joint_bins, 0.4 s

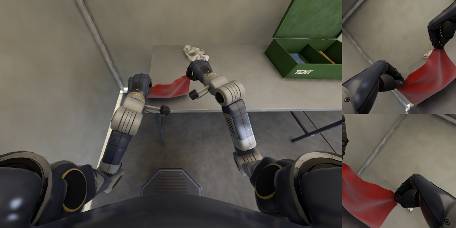R joints 37 32 -50 117 21 -57 10, 554 -87 206, 59 25 -76, 71 30 64, 0, tips 16 41 125, 20 52 126, 4 49 127, -13 47 121, -27 49 109. L joints 22 16 -53 133 -25 -75 27, 476 98 205, 65 -2 -76, -76 3 -65, 0, tips 15 -42 126, 21 -55 126, 4 -52 128, -12 -47 122, -28 -49 109. Torso joints 495. Base. Head 0 57. Camera 103 0 563, 54 0 -84, 0 -100 0

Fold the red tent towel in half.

124 152 136 121 157 121 125 0 128 128 128 128 128 128 128 128 128 128 128 128 128 128 128 92 157 129 138 103 70 144 0 128 128 128 128 128 128 128 128 128 128 128 128 128 128 128 128 128 128 128 128 128
